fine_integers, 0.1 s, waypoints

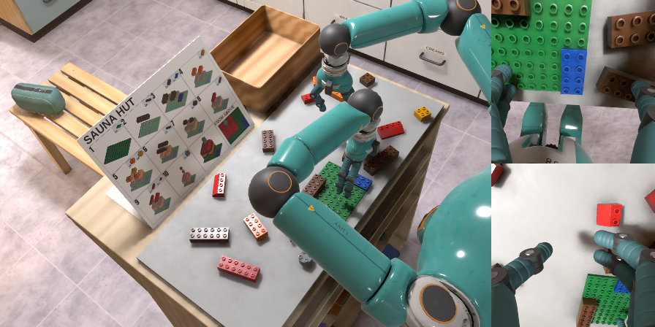R 526 -177 959, 0 -1 -100, -97 -23 1, 44, tips 0 -31 146, 12 30 146, -12 30 146. L 383 -68 922, 0 0 -100, 3 -100 0, 126, tips 0 73 146, 12 -71 147, -12 -71 147. Base. Camera 46 583 1951, 45 -40 -80, -77 -63 -13
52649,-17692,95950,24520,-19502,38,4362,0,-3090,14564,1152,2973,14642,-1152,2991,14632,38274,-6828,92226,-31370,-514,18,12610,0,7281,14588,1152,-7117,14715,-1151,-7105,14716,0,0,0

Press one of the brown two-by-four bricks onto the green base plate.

52241,-17508,95950,24456,-19630,20,4357,0,-2936,14469,1151,2886,14658,-1152,3003,14625,38613,-6294,93026,-31371,-515,18,9895,0,5833,14511,1152,-5535,14632,-1152,-5523,14633,1,-5,1
